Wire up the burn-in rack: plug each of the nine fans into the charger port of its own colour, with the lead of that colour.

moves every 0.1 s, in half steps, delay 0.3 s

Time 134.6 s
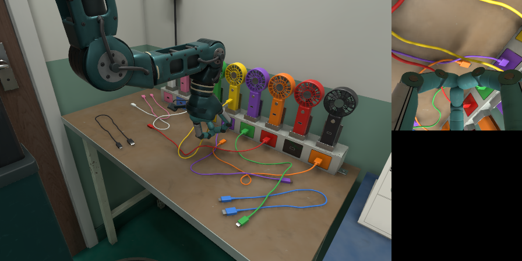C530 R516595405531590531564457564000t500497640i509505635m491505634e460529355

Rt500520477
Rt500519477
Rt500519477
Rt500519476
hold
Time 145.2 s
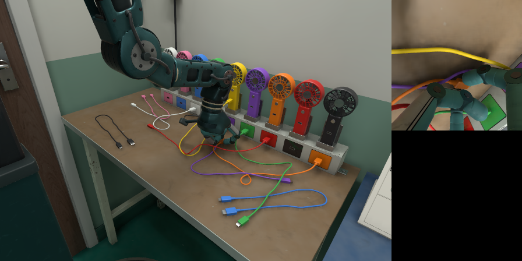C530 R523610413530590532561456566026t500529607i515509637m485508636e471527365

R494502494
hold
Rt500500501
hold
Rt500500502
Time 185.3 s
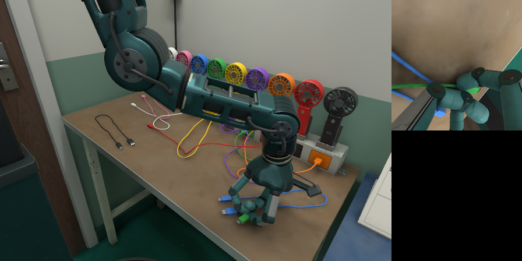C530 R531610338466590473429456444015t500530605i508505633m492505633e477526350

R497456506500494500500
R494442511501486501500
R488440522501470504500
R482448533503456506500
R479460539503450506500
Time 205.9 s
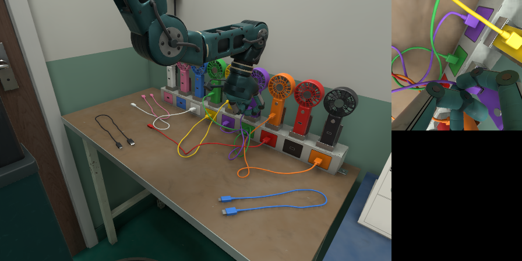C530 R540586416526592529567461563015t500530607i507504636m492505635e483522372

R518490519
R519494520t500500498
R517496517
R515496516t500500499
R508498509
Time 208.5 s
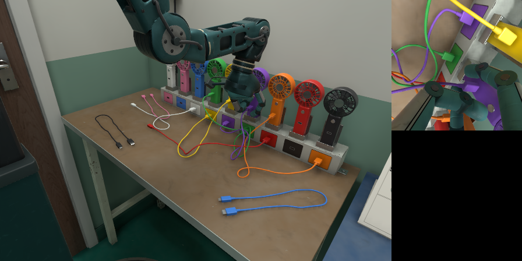C530 R541584418526592530567461563033t500528609i520512652m480512652e484522373

R464460476517504481500i495497493m505497493
R439464470517514481500i492495498m508495498
R416470472515526481500i489494500m510494499
R399486486506538489500i493496500
R392504503500550497500t500505497i496498496m504498496
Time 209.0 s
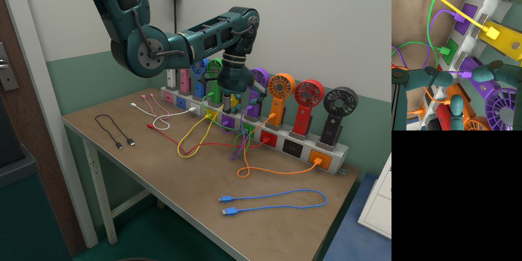C530 R534575413539583539564445554031t500484637i524514637m476514637e470527362

R391516515498556504500t500500499i498499500m501499500
R392522517497558508500i497498499m502499499
R393524518497560508500t500503497i490494495m510494495
R393524518498560510500t500499501i499500501m500500501
R392522520498560510500t500500501i499500500m500500501
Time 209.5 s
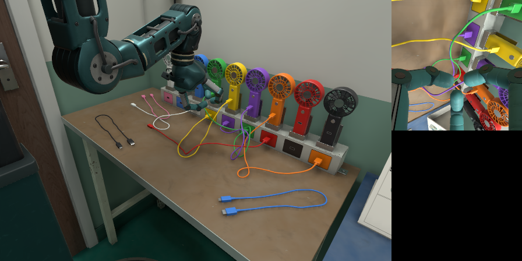C530 R510574412555581522577441526019t500486635i517510635m483510635e456529351

R392522520500560511500t500497503i503502504m497502504
R392522520500560511500
R395522520501560510500
R393522521503560509500
R395524520504560510500
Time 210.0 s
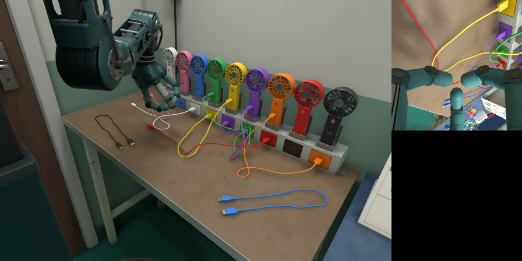C530 R482580416552585491583447482015t500485636i513508636m485508636e456529353

R395528520504560510500
R402532519504556510500
R425534514504544507500
R450534509504530504500
R470530503503518503500
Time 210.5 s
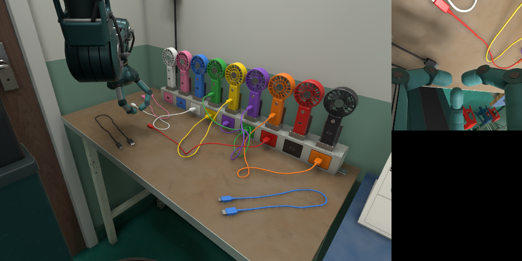C530 R454587420535588469566453441016t500484637i514508637m485508637e455529361

R483522502503510503500
R493510501501506501500
R497504500
R500500500
R500500500
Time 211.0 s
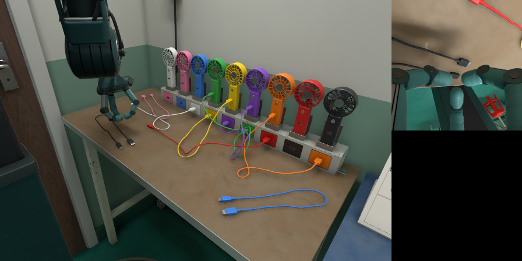C530 R443594422525590465553457427016t500484637i514508637m485508637e453528365

Rt500502507
Rt500509508
Rt500516499
Rt500524484
Rt500524482
Rt500521481
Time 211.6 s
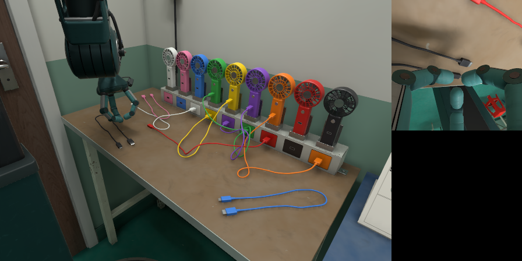C530 R443594422525590465552457427013t500489644i514508637m485508637e453528365

Rt500518481
Rt500515481
Rt500510487
hold
hold
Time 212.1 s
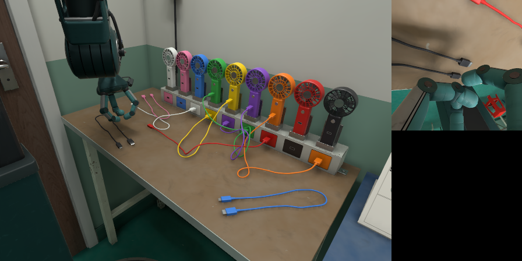C530 R443594422525590465552457427020t500522616i514508637m485508637e453528365

R503508497
R506516494
R509526492
R512532492500502500500t500500498
R513538490
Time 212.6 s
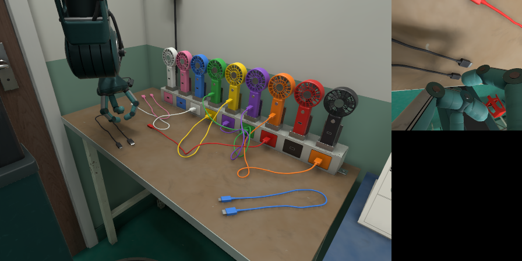C530 R443595421525590465552457427025t500530607i514508637m485508637e453528365

R512540489
R507536490
R506528494
R503522497t500500501
R501518499
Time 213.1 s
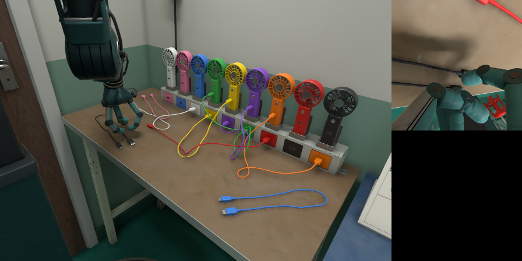C530 R446604419525590464552456426025t500530605i514508637m485508637e454528364

R503512497t500500502
R504506496t500500501
R504502493
R504500493t500500499
Rt500499498
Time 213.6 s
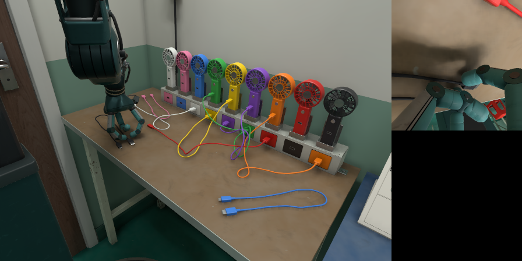C530 R447609418525590464552456426025t500530606i514508637m485508637e454528365

hold
hold
Ri492495501m508495501
Rt500501501i487492489m513492490
Ri486492488m513492488
Rt500501502i487492488m513492488
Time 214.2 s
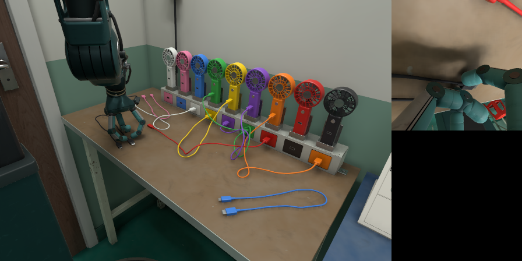C530 R447609417525590464552457426025t500529605i514508637m485508637e454528363

Rt500500501i488493487m512493487
Ri488493487m512493487
Rt500500499
Rt500500498
Ri488493487m512493487
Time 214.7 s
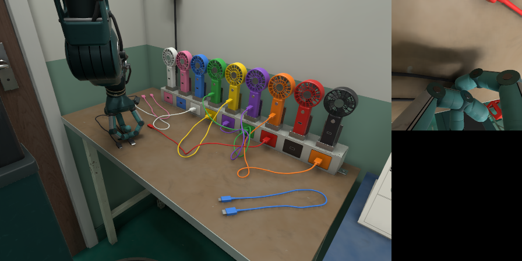C530 R447609417525590464552457426013t500530606i506504632m493504632e454528363

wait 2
R499492501t500476524i504502505m496502505
R497484503t500454532i509505505m492505505
R496474507
R493464513t500472514
R488456517t500489504
R487454518
R488460519
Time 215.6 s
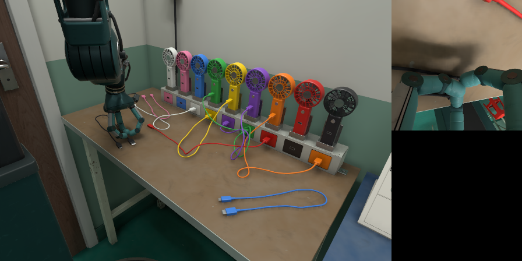C530 R447606418525590464552457426008t500494632i513508636m487508636e454528363

R490466518t500499500
R493476513
R496486507
R497494503
hold
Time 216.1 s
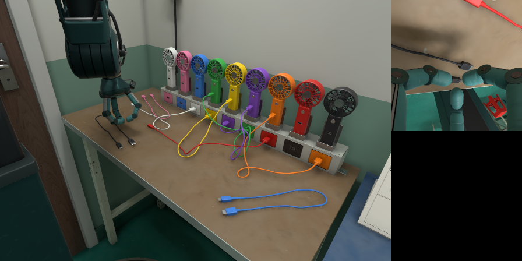C530 R444596422525590465552457426018t500483636i515509636m485509637e453528366

hold
hold
R503502497500502500500t500501500i499499499m502499499
R506504497500504500500t500503498i496498497m505497497
Rt500501500i499499500m502499499
R501502499500502500500m499500501
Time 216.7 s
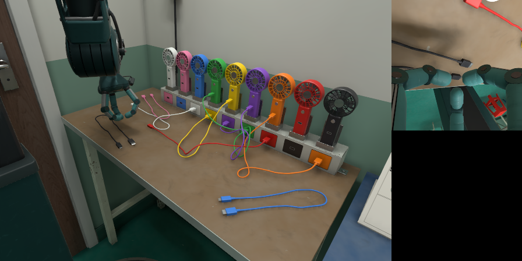C530 R443594423525590464552457426018t500483636i515509636m485509637e453528367

hold
hold
Rt500503507
Rt500509508
Rt500516499
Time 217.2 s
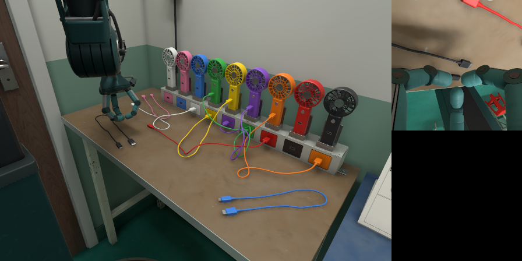C530 R444595423524590464550457425015t500484636i514508636m486508636e453528366

Rt500523484
Rt500523482
Rt500521481
Rt500518482
Rt500516482
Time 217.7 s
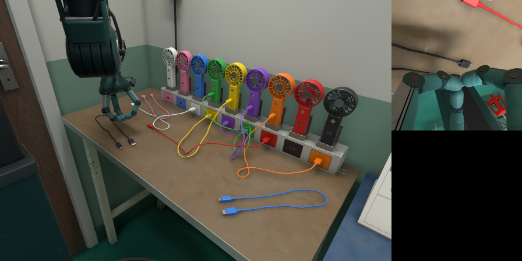C530 R444595423524590464550457425007t500504633i514508636m486508637e453528366

Rt500510487
hold
hold
R503508497
R506516494
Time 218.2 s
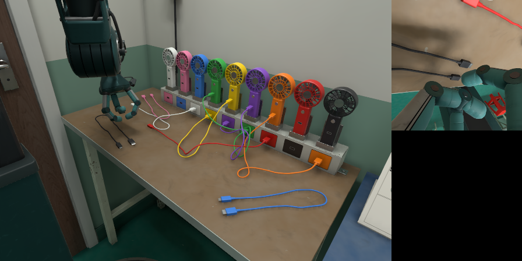C530 R444595423524590464550457425024t500529607i514508636m486508637e453528366

R507526490
R509532489t500500498
R512538486
R512540486
R509536489
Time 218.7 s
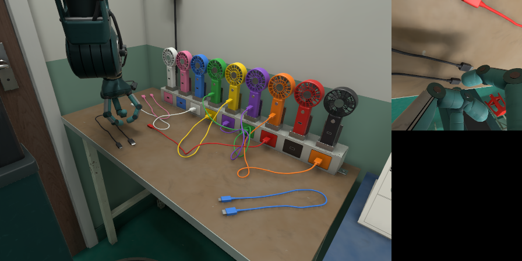C530 R445599421524590464550456425025t500529606i514508636m486508637e453528365

R504528493501500499500
R503520497t500500501
R501518499t500500502
R503512497
R503506494
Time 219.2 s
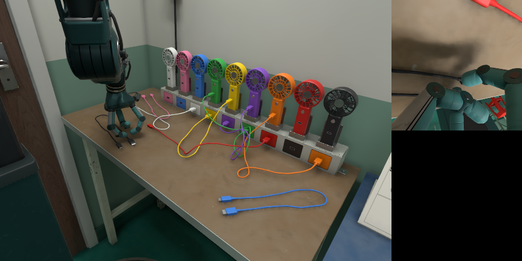C530 R447607419525590464550456425025t500529604i514508636m486508637e454528364

R504502493
R503500494t500500498
hold
R501500499
R501500499
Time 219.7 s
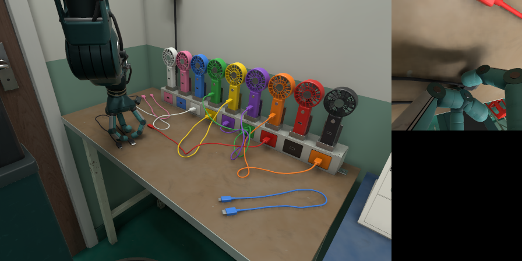C530 R448610418525590464550456425025t500529606i514508636m486508637e454528364

hold
Rt500500501
Rt500500502
hold
R500502500
hold
Rt500500498
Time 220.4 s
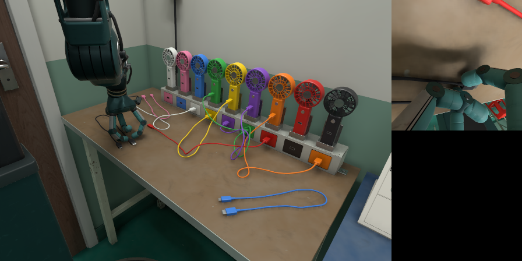C530 R448610417525590464550457425025t500529606i514508636m486508637e454528363

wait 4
Rt500500501
Rt500500502
hold
hold
R500502500
Rt500500498
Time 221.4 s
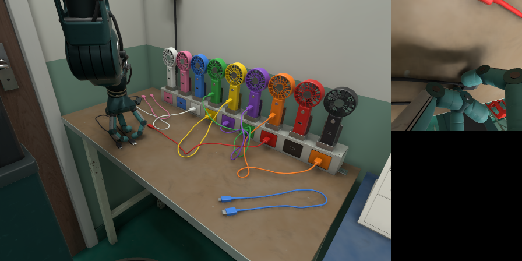C530 R448610417525590464550456425025t500529606i514508636m486508637e454528363

hold
hold
Ri492495502m508495502
Rt500500501i487493490
Ri487492488m508495501
Rt500500502i487492487m513493492
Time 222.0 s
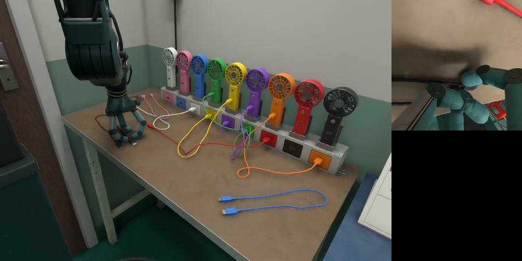C530 R448610417525590464550456425025t500529604i514508636m486508637e454528363

Ri488493487m514492488
Ri490494486
Ri490494486m512493489
Rt500499501i490494485
Rt500499501
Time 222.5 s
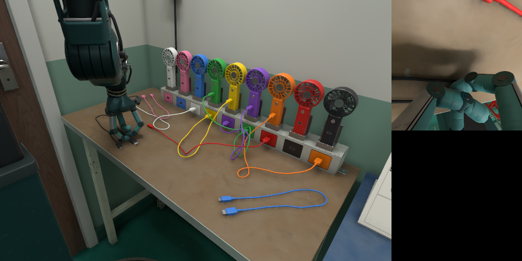C530 R448610417524590464550457425010t500530605i500500626m492505637e454528363

hold
Ri490494486
Rt500499504i490494486
Rt500488517i504502509m501500500
R501496501t500462533i512507511m495503500
R499488501t500458531i516509512m491505500
R494476506
R491464511t500480512m496502499
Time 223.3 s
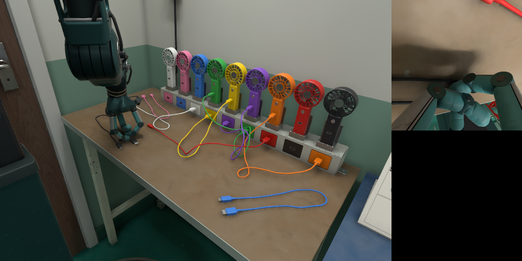C530 R448610417525590464550457425010t500529603i499499624m493504637e454528363

R488456517t500489505i502501500
R488456519t500494503
R487460521
R490466518
R493476513
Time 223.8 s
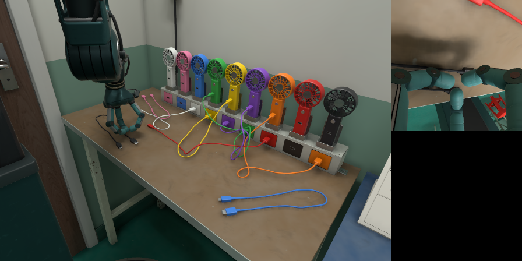C530 R447603419525590464550457425015t500486635i514508636m485509636e454528364

R496486507
hold
hold
hold
R501500499500494500500t500501500m501499500
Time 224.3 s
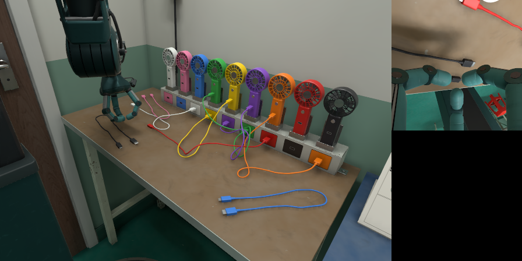C530 R444595423525590464550456425018t500483637i515508636m485509636e453528366

R501500499499486501500
R502500496499484501500
R503498497500488500500
R501498499500492500500
hold
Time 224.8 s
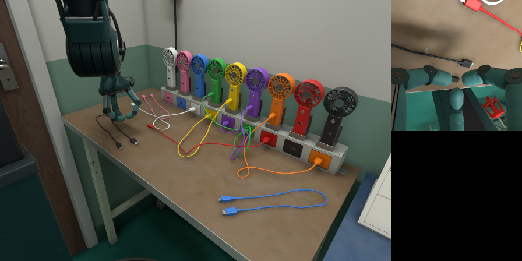C530 R444595423526590465555456429017t500484637i515508636m485508636e453528366

hold
Rt500503506
Rt500510507
Rt500516498
Rt500523484
Rt500523482
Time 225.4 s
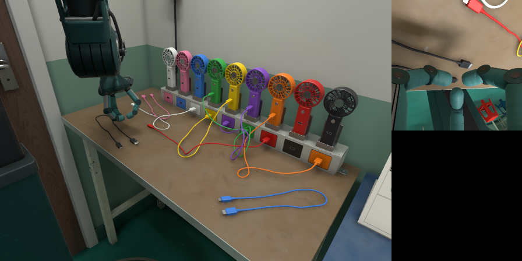C530 R445595423528590467558456431016t500484638i515508636m486508636e453528366

Rt500520481
Rt500517483
Rt500516482
hold
hold
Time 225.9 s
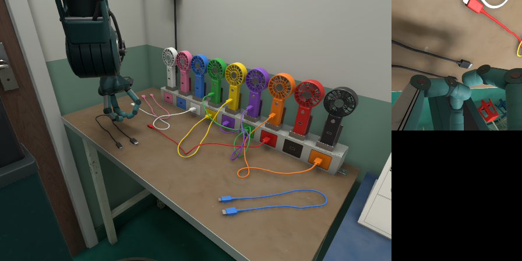C530 R445595423528590467558456431015t500514624i515508636m486508636e453528366

R502508496
R504518493
R509528489
R512534489
R512540486500502500500t500499498
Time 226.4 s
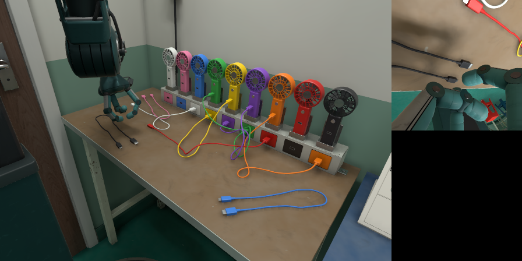C530 R445596422528590466558456431025t500530606i515508636m486508636e453528365

R512542486
R512538489
R507530493
R503522497
R501516499t500500501
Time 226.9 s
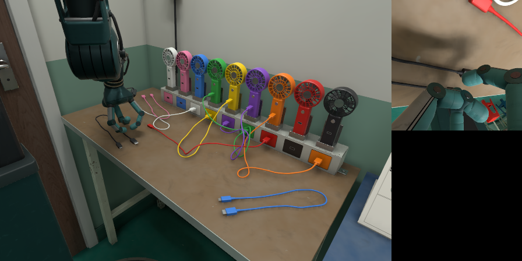C530 R447604420528590466557456431025t500529605i515508636m486508636e454528364

R503510497
R504506496t500501502
R504504493
R503502494
Rt500500499m500500501
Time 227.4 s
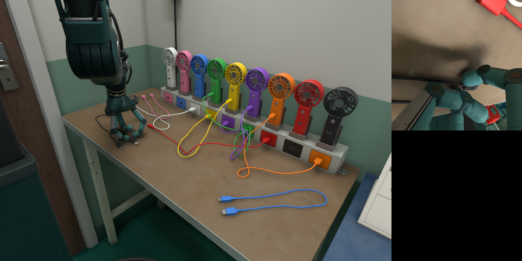C530 R449610418528590466557456431025t500529605i515508636m486508636e454528365

Rt500499498i500500501
R501500499
hold
hold
Rt500500501
R502500496
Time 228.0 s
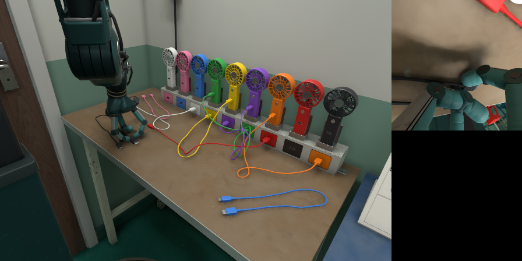C530 R449610418528590466557456431024t500529605i514508636m486508636e454528364

R503500494
R502502496t500501501
R500502497
Rt500500499
hold
hold
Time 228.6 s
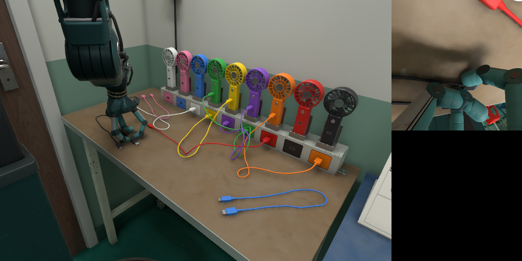C530 R449610417528590466557456431024t500529606i514508636m486508636e454528363

Ri492495502m508495502
hold
Rt500500501
Ri498498501m503498501
Rt500500502i501499502m500499502
Ri502499502m499499502
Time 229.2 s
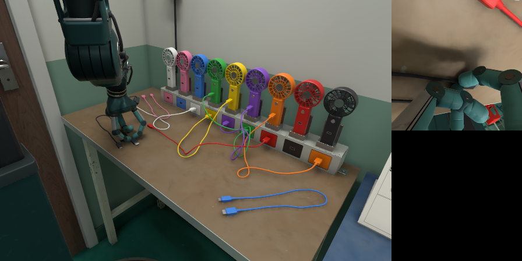C530 R449609417528590466557457431017t500529605i510506638m491505638e454528363

Ri503499503m498499503
hold
hold
R501506499
R501502499
R501498499
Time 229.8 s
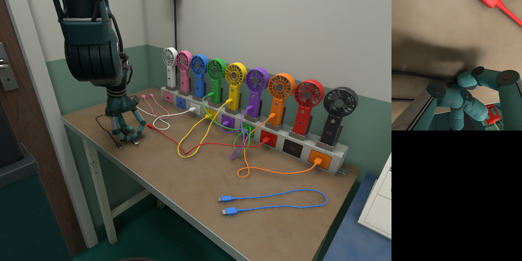C530 R449609417528590466557457431016t500529607i509505639m491505639e454528363

R501496499t500500499
R501496499i500500501
Ri499499501m501499501
hold
Rt500500501
Rt500500499i497498500m503498500
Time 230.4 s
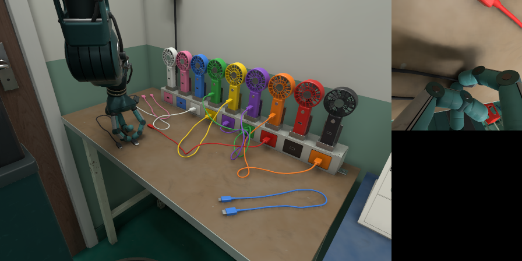C530 R449609417528590466557456431018t500529606i510506641m491505641e454528362

Rt500500498i496497500m504497500
R500502500i495497500m505497500
R500508500
R501512501t500500501
R501514501
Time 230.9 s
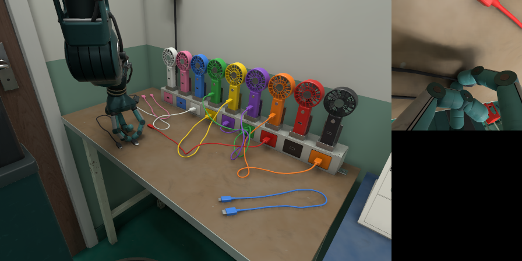C530 R449608417528590466557456431016t500529605i509505643m492505643e454528362

Rt500500502
R501514501500498500500
hold
hold
Rt500500499i489494497m511494497
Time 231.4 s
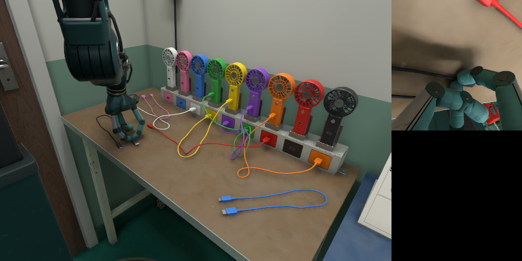C530 R449608417528590466557456431016t500529605i509505644m492505644e454528363

Rt500500498i486492490m514492490
hold
R500516500
hold
Rt500500501
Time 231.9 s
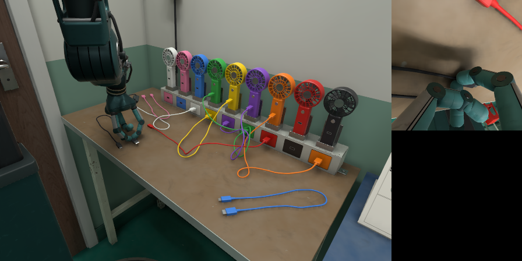C530 R450608417528590467558456431014t500529605i507504644m493504643e454528362

Rt500500502
hold
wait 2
R498512504500502500500
R498510504
R498504504
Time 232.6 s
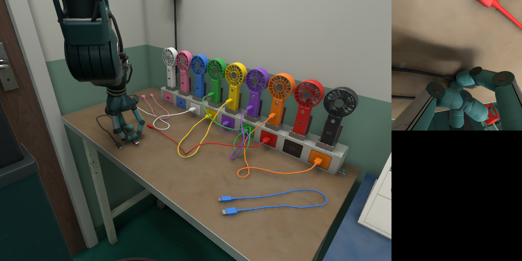C530 R450608417528590467558456431014t500529606i508504642m493504642e454528362

R497500503
R499496501
R500496500
hold
Ri487493491
